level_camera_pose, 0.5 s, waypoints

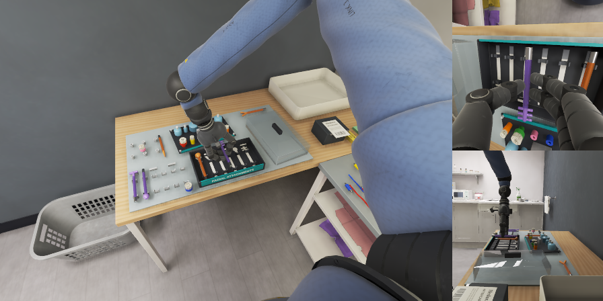R -8 662 607, 33 94 11, -88 35 -31, 6, tips 0 -16 176, 15 13 178, -15 13 178. Camera 753, 0 73 68, 100 0 0
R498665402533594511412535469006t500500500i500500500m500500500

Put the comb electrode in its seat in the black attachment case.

R523669410533594511411535469000t500506498i500495498m500495498
